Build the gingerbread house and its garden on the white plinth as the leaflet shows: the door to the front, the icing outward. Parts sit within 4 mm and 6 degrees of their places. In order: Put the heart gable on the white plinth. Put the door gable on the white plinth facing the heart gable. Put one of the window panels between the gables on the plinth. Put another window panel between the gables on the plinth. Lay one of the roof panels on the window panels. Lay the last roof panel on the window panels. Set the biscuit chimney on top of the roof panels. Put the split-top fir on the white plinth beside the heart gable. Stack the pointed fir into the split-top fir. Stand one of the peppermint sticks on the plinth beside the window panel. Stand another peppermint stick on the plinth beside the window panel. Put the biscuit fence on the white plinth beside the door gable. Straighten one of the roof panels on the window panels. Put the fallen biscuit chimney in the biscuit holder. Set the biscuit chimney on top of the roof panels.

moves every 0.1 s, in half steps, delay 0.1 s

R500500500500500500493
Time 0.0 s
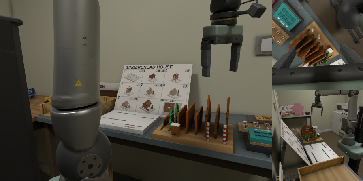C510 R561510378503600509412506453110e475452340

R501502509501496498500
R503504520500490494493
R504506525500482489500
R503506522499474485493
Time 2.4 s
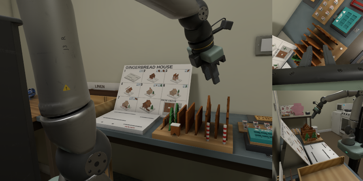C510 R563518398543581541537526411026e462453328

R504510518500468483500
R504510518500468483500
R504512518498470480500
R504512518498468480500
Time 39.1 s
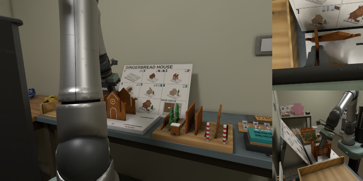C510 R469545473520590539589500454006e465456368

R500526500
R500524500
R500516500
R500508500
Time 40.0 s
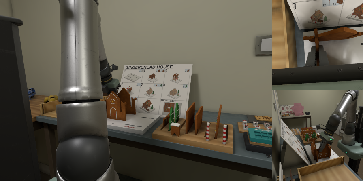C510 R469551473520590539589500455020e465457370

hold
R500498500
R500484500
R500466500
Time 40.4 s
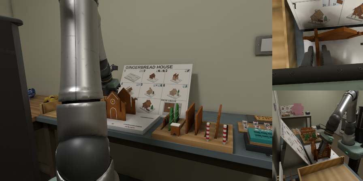C510 R469550473520590539589500455020e465457369

R500452500
R503446499500504500500
R509454493501514503500
R515470486502526505500
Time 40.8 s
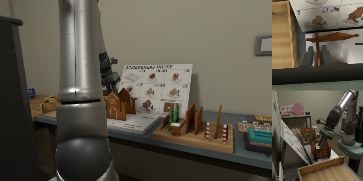C510 R469540473521590539588501452020e466455365

R521478484504532508500
R524484481504534508500
R528488476504536508500
R530490476504536506500
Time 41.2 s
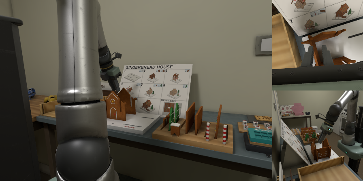C510 R474535469525590536573507432020e467454361

R532490475502536505500
R533492473504534508500
R535492472504534508500
R535494472504536508500
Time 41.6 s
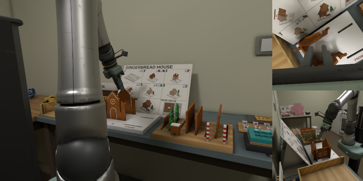C510 R481533463529591531551513415020e468454358

R535496472502536507500
R539496469504536506500
R538496471504534506500
R540496472502534507500
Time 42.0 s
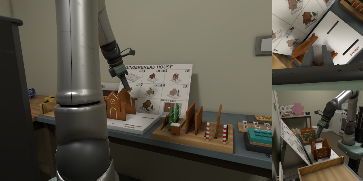C510 R490532457532591525525518405020e469453355

R542498470504536508500
R540498470504536508500
R540498470504534508500
R542500472504534506500
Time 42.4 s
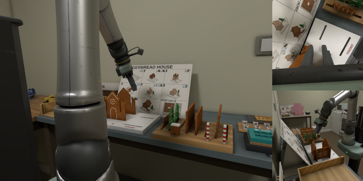C510 R499531450532593519497521402020e471453352

R542500470502536505500
R542500472502536507500
R542500472504534508500
R542500470504534508500
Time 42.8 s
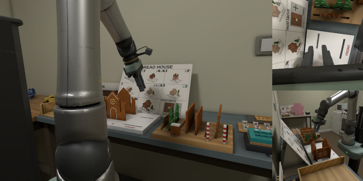C510 R508531444532594512469522407020e472452351

R544500471504536508500
R543502475504536506500
R542502472504534506500
R542502472504534508500
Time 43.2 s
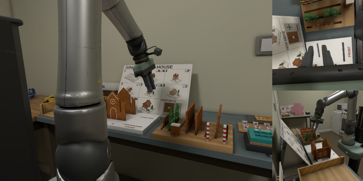C510 R518532437529595507444523420020e473452350

R543502475504536508500
R542504477502536507500
R543504475502534507500
R543506475504534506500
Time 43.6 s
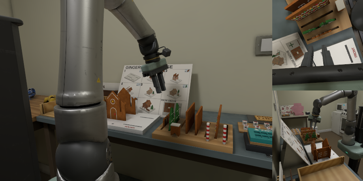C510 R528532432524597502423520439020e475453352

R542506477504536506500
R542504479504536508500
R541506480504534508500
R540508478504534506500
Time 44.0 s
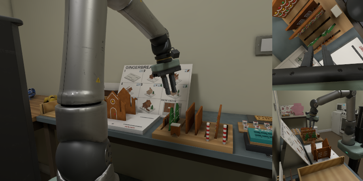C510 R537533427519598499409517463020e477453356

R539506480504536506500
R539506480504536508500
R536510483504534508500
R536510483504534506500
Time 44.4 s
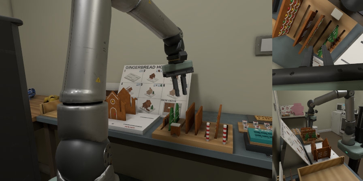C510 R546535422513599497401513490020e479454360

R535510485502534507500
R534510487502536507500
R532514488504536506500
R528514487504534506500
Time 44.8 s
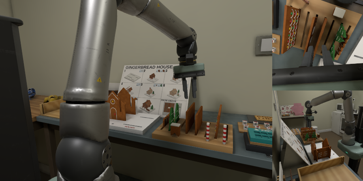C510 R554538419507600497402507518020e483456365

R525516490504534508500e512510526
R522520493504534508500e512510527
R517522495502526505500
R510522495501516503500
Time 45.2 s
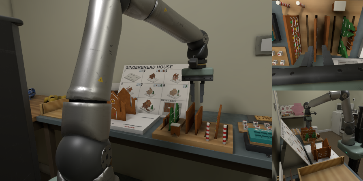C510 R559542417501600499409501542020e486458370

R505514498502508501500
hold
hold
hold
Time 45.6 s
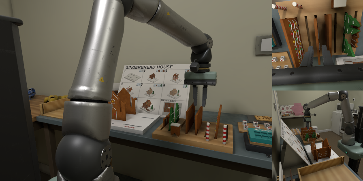C510 R560544416500600500412500547020e486459371

R498512499
R497526497
R499534497
R501536498
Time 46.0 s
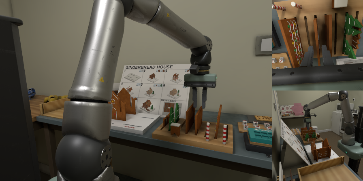C510 R560548416500600500412500547020e487459372

R500532500
R499526502
R498514499
R500504500
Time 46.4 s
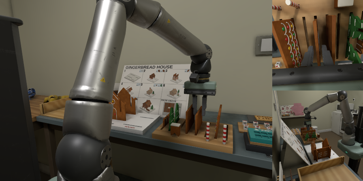C510 R560554416500600500412500547020e488460374

hold
R500500500500500500493
hold
hold
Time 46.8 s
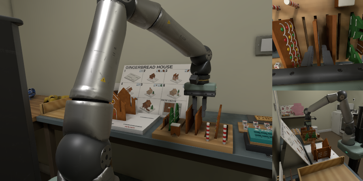C510 R560554416500600500412500547013e488460374

R499500502500500500495
hold
R500500500500500500497
hold
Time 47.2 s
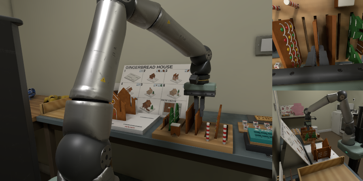C510 R560554416500600500412500547007e488460374

hold
R500500500500500500504
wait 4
R500484500
R500468500
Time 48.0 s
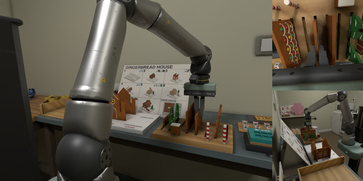C510 R560553416500600500412500547006e488460373

R500454500
R500444500
R500432500
R500428500
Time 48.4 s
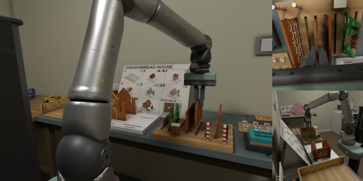C510 R560541416500600500412500547006e486458369

R497430503500492500500
R492434504500482500500
R487446508500474500500
R481462510499466502500
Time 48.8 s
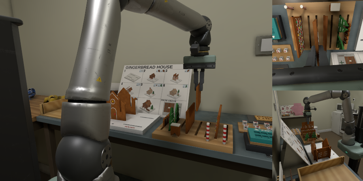C510 R558526417500600500407500536006e484456365

R478472514497462501500
R478476515500462500500
R474478514500464500500
R473480516500464500500
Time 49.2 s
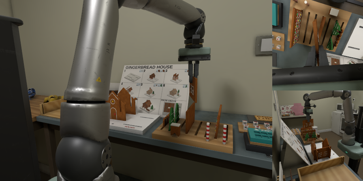C510 R553520420500600499400500507006e482456363

R471482517500462500500
R471484517500462500500
R468486518500464500500
R467488520499464502500
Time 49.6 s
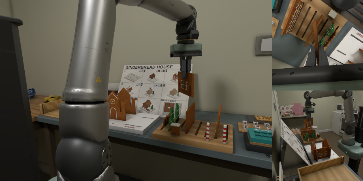C510 R546517424501600499402501478006e481455361

R467488520499462502500
R467490520500462500500
R465490520502462501500
R465492520502464501500
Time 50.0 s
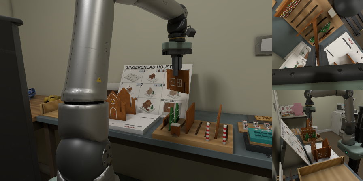C510 R537514429500600500415500447006e479454360

R465492522500464500500
R465494522500462500500
R465494522500462500500
R465494522500464500500
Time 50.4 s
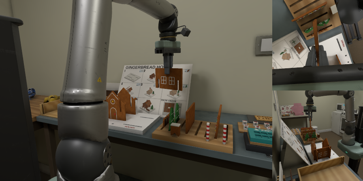C510 R529513434501600500434500425006e478454359

R463496521500464500500
R463498521500462500500
R463498521499462502500
R465498522499464502500
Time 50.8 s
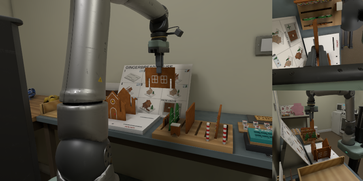C510 R522512438500600500455500411006e477454359

R465498522500464500500
R465498522500462500500
R465500522500462500500
R463500521500464500500
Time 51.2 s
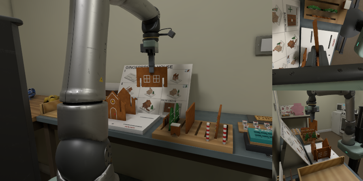C510 R513512443500600500486500401006e476454361

R463500521500464500500
R465502522500462500500
R467502522500462500500
R465502520500462500500
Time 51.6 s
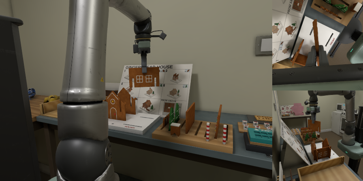C510 R506512447501600500512500401006e475455362

R466504518499464502500
R465504520501464503500
R467504520502462501500
R468506518500462500500
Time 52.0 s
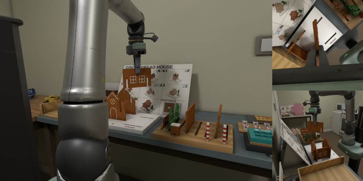C510 R498513452500600500540500408006e474455364

R471508517500464500500
R471508517500464500500
R471508515500462500500
R473510516500462500500
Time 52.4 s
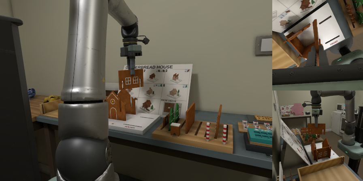C510 R492515455500600500565500424006e473456367

R476512515500464500500
R478514514500464500500
R481520512500464500500
R484524509500466500500
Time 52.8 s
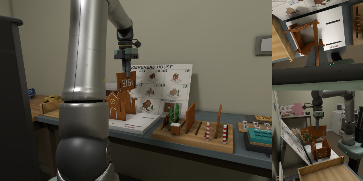C510 R487519459500600500584500445006e473457369

R492526506500478500500
R497524503500492500500
R498516499500498500500
hold
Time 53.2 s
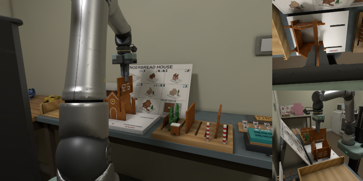C510 R485524459500600500589500455006e473457370

R500498500
hold
R500500500
R500506500
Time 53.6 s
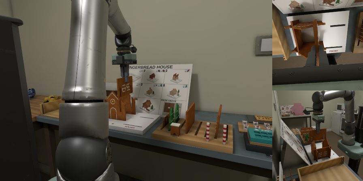C510 R485524459500600500589500455006e473457370

R500514500
R500522500
R500526500
R500530500
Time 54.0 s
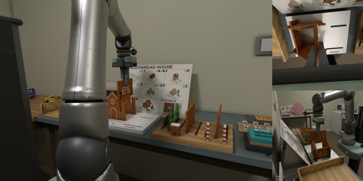C510 R485529459500600500589500455006e473457371

R500532500
R500532500
R500528500
R500524500
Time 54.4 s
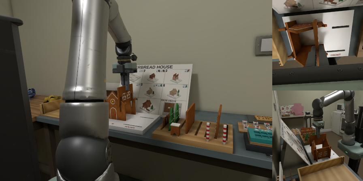C510 R485535459500600500589500455006e473458372

R500522500
R500520500
R500518500
R501518498
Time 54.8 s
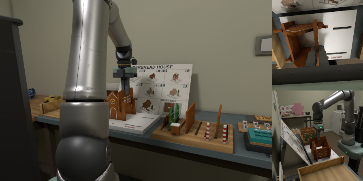C510 R485540459500600500589500455006e473458373

R501518498
R500512500
hold
hold
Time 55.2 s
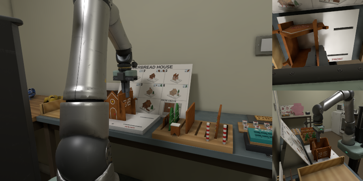C510 R485543459500600500589500455006e473458373

hold
hold
R500508500
R500518500
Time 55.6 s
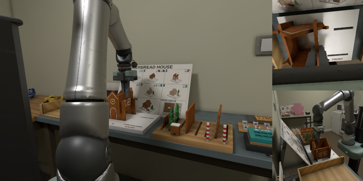C510 R485544459500600500589500455006e473458374

R500524500
R500528500
R500526500
R500522500
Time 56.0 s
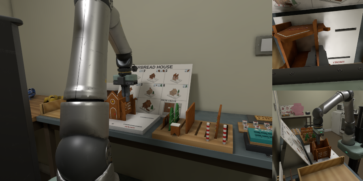C510 R485549459500600500589500455006e473459375

R500516500
R500510500
hold
R500502500
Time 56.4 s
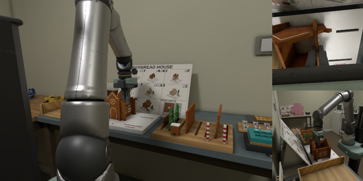C510 R485551459500600500589500455006e473459376

hold
hold
R500502500500500500514
hold
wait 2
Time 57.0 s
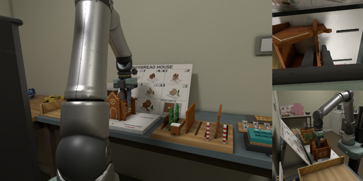C510 R485552459500600500589500455020e473459376

R500490500
R500472500
R500458500
R500450500
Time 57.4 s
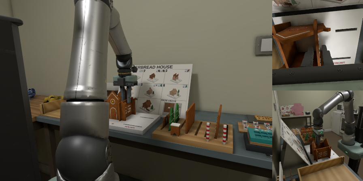C510 R485546459500600500589500455020e473458374

R511454493
R529466483497500501500
R552478472495500502500
R573486460494500504500
